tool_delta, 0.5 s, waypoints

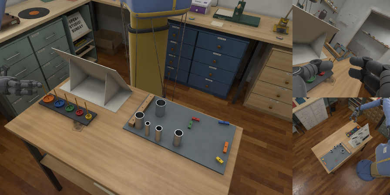R -478 628 704, 99 15 4, 11 -50 -86, 35, tips 0 -30 159, 15 28 160, -15 28 160. Base. Camera 853, 2 70 72, 100 -3 0

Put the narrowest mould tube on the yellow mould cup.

R515559660537489453499t500500499i500500500m500500500 B500500500
